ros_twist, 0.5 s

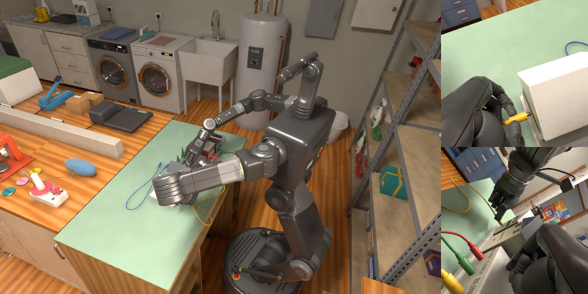R 426 172 957, 17 45 -88, -41 84 35, 0, tips 21 44 80, 17 49 125, 6 44 74, -10 40 66, -23 39 60. L 342 329 901, 46 -10 -88, 19 -96 21, 0, tips 17 -35 106, 19 -56 108, 7 -45 63, -10 -43 56, -22 -42 51. Base. Camera -291 849 1865, 48 -61 -63, -78 -63 2

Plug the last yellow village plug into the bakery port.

right_twist: {linear: {x: -0.001, y: 0.000, z: 0.000}, angular: {x: 0.00, y: 0.00, z: 0.00}}
right_gripper: {position: 0.000}
right_thumb: {thumb_x: 0.000, thumb_y: 0.000, thumb_z: 0.000}
right_index: {index_x: 0.000, index_y: -0.002, index_z: -0.001}
right_middle: {middle_x: 0.000, middle_y: 0.000, middle_z: 0.000}
right_ring: {ring_x: 0.000, ring_y: 0.000, ring_z: 0.000}
right_little: {little_x: 0.000, little_y: 0.000, little_z: 0.000}
left_twist: {linear: {x: 0.017, y: 0.001, z: -0.002}, angular: {x: 0.00, y: 0.00, z: 0.00}}
left_gripper: {position: 0.000}
left_thumb: {thumb_x: 0.001, thumb_y: -0.012, thumb_z: -0.010}
left_index: {index_x: 0.003, index_y: 0.011, index_z: -0.011}
left_middle: {middle_x: 0.000, middle_y: 0.000, middle_z: 0.000}
left_ring: {ring_x: 0.000, ring_y: 0.000, ring_z: 0.000}
left_little: {little_x: 0.000, little_y: 0.000, little_z: 0.000}
cmd_vel: {linear: {x: 0.000, y: 0.000}, angular: {z: 0.000}}
